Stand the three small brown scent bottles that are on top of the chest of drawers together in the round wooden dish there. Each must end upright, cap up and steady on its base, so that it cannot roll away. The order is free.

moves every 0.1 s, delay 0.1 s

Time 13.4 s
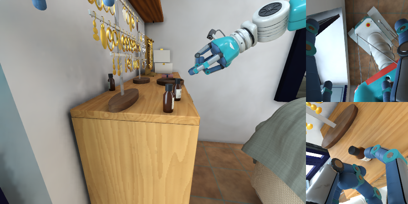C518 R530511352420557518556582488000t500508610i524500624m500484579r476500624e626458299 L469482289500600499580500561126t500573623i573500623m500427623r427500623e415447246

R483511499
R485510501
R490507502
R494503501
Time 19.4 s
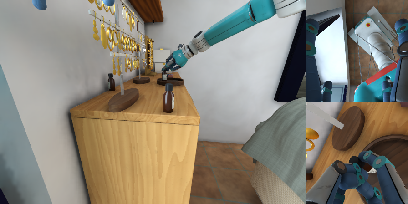C518 R516514424431558544549582469000t500512605i514500626m500484579r486500626e582463337 L469482289500600499580500561126t500573623i573500623m500427623r427500623e415447246

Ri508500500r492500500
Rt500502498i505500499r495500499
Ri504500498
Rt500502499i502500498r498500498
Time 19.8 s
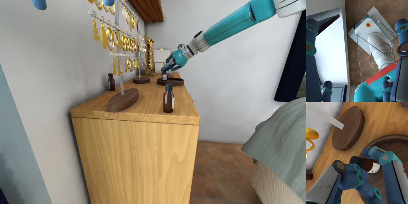C518 R517514424431558544549582469000t500512605i522500625m500484579r478500625e582463337 L469482289500600499580500561126t500573623i573500623m500427623r427500623e415447246

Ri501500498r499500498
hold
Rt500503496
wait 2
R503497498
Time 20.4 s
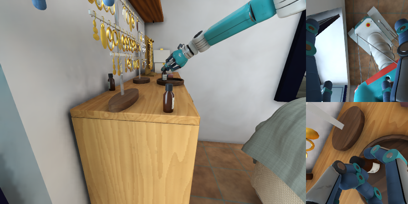C518 R517514424431558544549582469000t500512605i523500623m500484579r477500623e582463337 L469482289500600499580500561126t500573623i573500623m500427623r427500623e415447246

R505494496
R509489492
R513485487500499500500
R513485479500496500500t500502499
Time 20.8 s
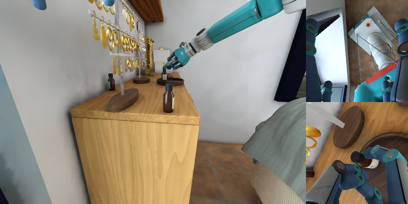C518 R519512422431558544549582470000t500512605i523500623m500484579r477500623e585461336 L469482289500600499580500561126t500573623i573500623m500427623r427500623e415446246

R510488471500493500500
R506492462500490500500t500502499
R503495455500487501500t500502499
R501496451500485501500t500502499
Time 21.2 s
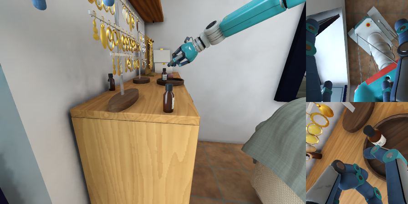C518 R523508408426558536552582475000t500512606i523500623m500484579r477500623e595456330 L469482289500600499580500561126t500573623i573500623m500427623r427500623e415447246

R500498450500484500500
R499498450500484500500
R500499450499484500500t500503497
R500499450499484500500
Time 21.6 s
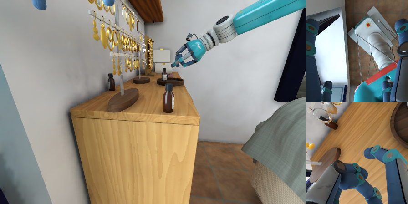C518 R522507386420557518556582488000t500511607i523500623m500484579r477500623e606455323 L469482289500600499580500561126t500573623i573500623m500427623r427500623e415447246

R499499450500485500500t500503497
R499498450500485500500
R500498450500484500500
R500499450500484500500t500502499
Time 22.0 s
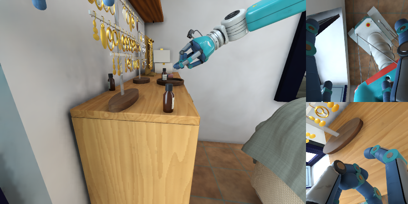C518 R521507361418558496558582503000t500512607i523500623m500484579r477500623e614454314 L469482289500600499580500561126t500573623i573500623m500427623r427500623e415447246

R499499451499485500500
R499499455499486500500
R499499462500488500500
R500498473500491500500
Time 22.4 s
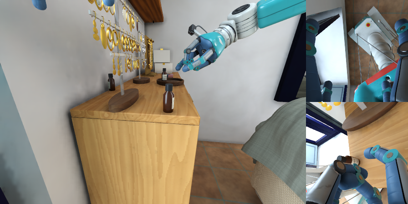C518 R521508343421558481556582513000t500511608i523500623m500484579r477500623e617454311 L469482289500600499580500561126t500573623i573500623m500427623r427500623e415447246

R500498483500495500500t500503497
R500499492500498500500
hold
hold
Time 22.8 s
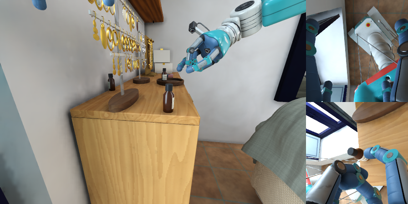C518 R521508337422558476555582517000t500512607i523500623m500484579r477500623e618453309 L469482289500600499580500561126t500573623i573500623m500427623r427500623e415447246

Rt500502498
R500499499
R498501496
R495505492
R491510488
R487514485
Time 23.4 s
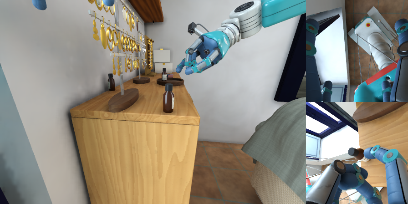C518 R520509335422558476555582517000t500511607i523500623m500484579r477500623e617454310 L469482289500600499580500561126t500573623i573500623m500427623r427500623e415447246

R484515485
R484514488
R488510492
R492505496
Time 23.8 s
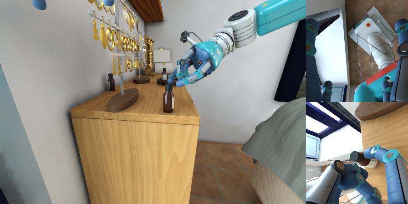C518 R513515329422558476555582517000t500511607i523500623m500484579r477500623e614455314 L469482289500600499580500561126t500573623i573500623m500427623r427500623e415447246

R496502498
R499500499
hold
hold
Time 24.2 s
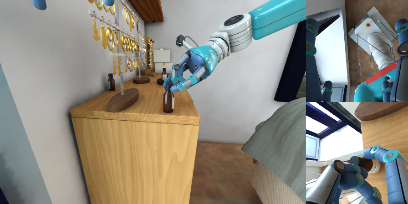C518 R511517328422558476555582517000t500511607i523500623m500484579r477500623e613455316 L469482289500600499580500561126t500573623i573500623m500427623r427500623e415447246

Ri491500500r508500500
Ri492500501r508500501
Ri492500501r508500501
Ri492500500r508500500
Ri491500499r509500499
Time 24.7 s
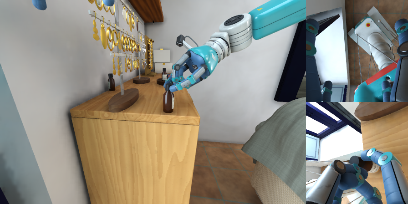C518 R511517328422558476555582517000t500511607i515500624m500484579r484500625e613455316 L469482289500600499580500561126t500573623i573500623m500427623r427500623e415447246

Rt500503497i491500498r508500498
Ri490500498r510500498
Rt500503497i489500497r511500497
Ri489500496
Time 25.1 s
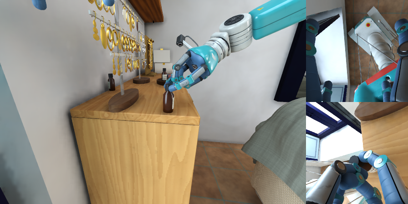C518 R511517328422558476555582517000t500512607i513500626m500484579r487500625e613455316 L469482289500600499580500561126t500573623i573500623m500427623r427500623e415447246

hold
Rt500502498
hold
hold
R500496500
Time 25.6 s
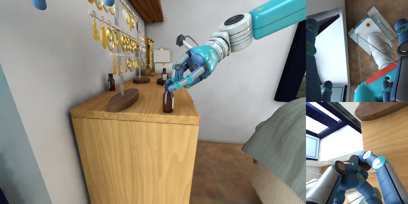C518 R511517328422558476555582517000t500511606i513500626m500484579r487500626e613455316 L469482289500600499580500561126t500573623i573500623m500427623r427500623e415447246

R500493500
R501488502
R502484506500502500500
R504484515500505500500
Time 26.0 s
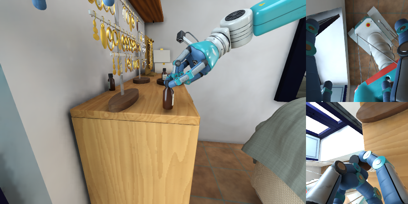C518 R511513330422558477555582516000t500512606i513500627m500484579r487500627e614454315 L469482289500600499580500561126t500573623i573500623m500427623r427500623e415446246

R507486526500508500500
R510491536500512500500
R511495544500515501500
R512496548500516501500
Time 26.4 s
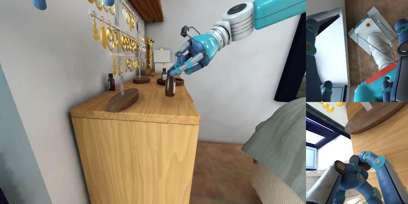C518 R514509343419558488557582509000t500512606i513500627m500484579r487500627e615454313 L469482289500600499580500561126t500573623i573500623m500427623r427500623e415447246

R512497549500515500500
R512497549500516500500
R513497548500516500500
R513497548500516500500
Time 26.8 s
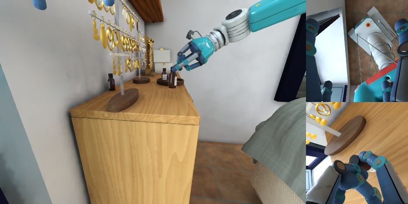C518 R520509365418557507557582495000t500512606i513500627m500484579r487500627e614454314 L469482289500600499580500561126t500573623i573500623m500427623r427500623e415447246

R512497549501516500500
R512497549501516500500
R512497549500516499500
R512497548500516499500e486501513
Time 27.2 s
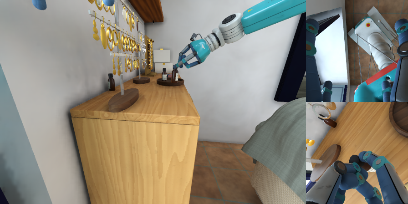C518 R526508390423558528554582480000t500512606i513500627m500484579r487500627e609456320 L469482289500600499580500561126t500573623i573500623m500427623r427500623e415447246

R512497548501516500500e484500514
R512497549501516500500
R512498548500516500500
R511497543500515500500
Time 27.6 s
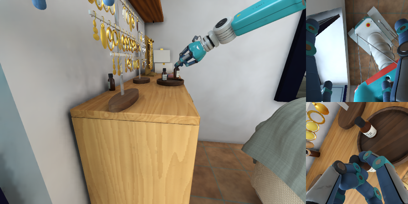C518 R531507409431558544549582469000t500512606i513500627m500484579r487500627e604456325 L469482289500600499580500561126t500573623i573500623m500427623r427500623e415446246

R509497537500513500500
R507497526501509500500
R505498515501505500500
R503498507500503500500
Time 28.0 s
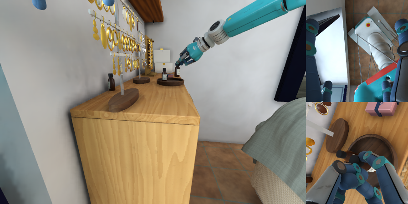C518 R534507424439557555543582462000t500512606i513500627m500484579r487500627e596458330 L469482289500600499580500561126t500573623i573500623m500427623r427500623e415446246

hold
hold
hold
R497499502
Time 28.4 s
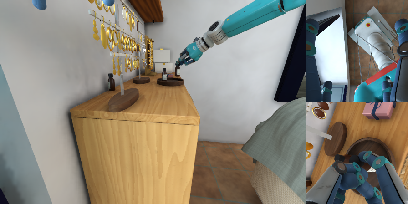C518 R535507425440558555542582461000t500511606i513500627m500484579r487500627e595458331 L469482289500600499580500561126t500573623i573500623m500427623r427500623e415446246

R493500505
R489502508
R487504511
R489507509
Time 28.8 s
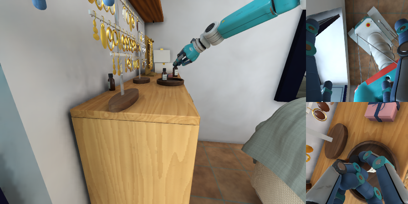C518 R530508429440558555542582461000t500512606i513500627m500484579r487500627e590460334 L469482289500600499580500561126t500573623i573500623m500427623r427500623e415446246

R494508505
R498508501
R501508499
R501505499
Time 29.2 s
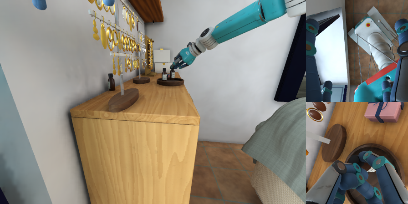C518 R529513430440558555542582461000t500512606i513500627m500484579r487500627e587463336 L469482289500600499580500561126t500573623i573500623m500427623r427500623e415446246

R500503500
hold
hold
hold
hold
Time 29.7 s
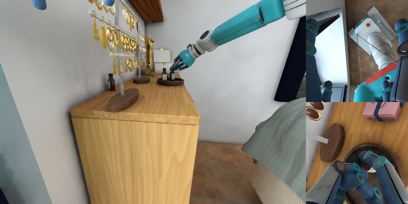C518 R529514430440557556542582461000t500511606i513500626m500484579r487500627e587464336 L469482289500600499580500561126t500573623i573500623m500427623r427500623e415446246

Rt500503495i506500500r494500500
Ri508500500r492500500
Rt500503496
Ri508500499r492500499
Ri506500499r494500499
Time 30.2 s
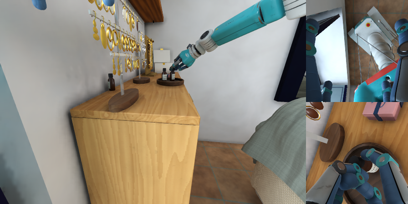C518 R529514430440558555542582461000t500512604i518500626m500484579r482500626e587464336 L469482289500600499580500561126t500573623i573500623m500427623r427500623e415446246

Ri504500499r496500499
Ri501500498r499500498
Rt500502498i500500498r500500498
Rt500502499
hold
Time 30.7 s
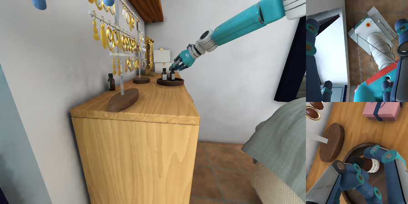C518 R529514430440558556542582461000t500512604i522500624m500484578r478500624e587464336 L469482289500600499580500561126t500573623i573500623m500427623r427500623e415446246

hold
R502496497t500502499
R505493495t500502499
R508489491t500502500
R508487487501499501500t500502499
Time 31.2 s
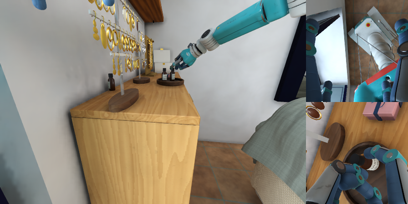C518 R530513429440558556542582461000t500512607i523500623m500484578r477500623e588463335 L469482289500600499580500561126t500573623i573500623m500427623r427500623e415446246

R502488482502497503500
R494491477503495505500t500503497
R483497472504493507500t500503496
R473501469505491509500
